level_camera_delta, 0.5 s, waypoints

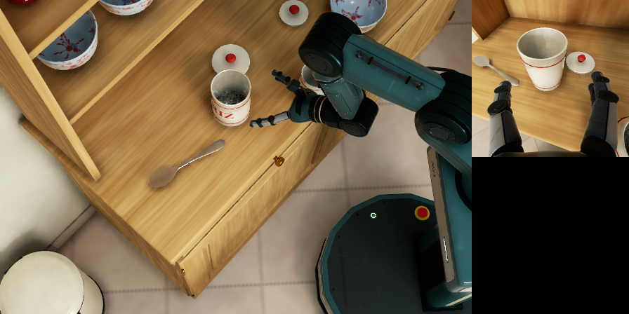R 69 1407 627, -79 47 38, 42 -1 91, 106, tips 0 -64 122, 10 63 123, -10 62 123. Camera 2408, 0 94 33, 100 0 0

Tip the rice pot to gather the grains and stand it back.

R495499494499504501500t500500500i500500500m500500500
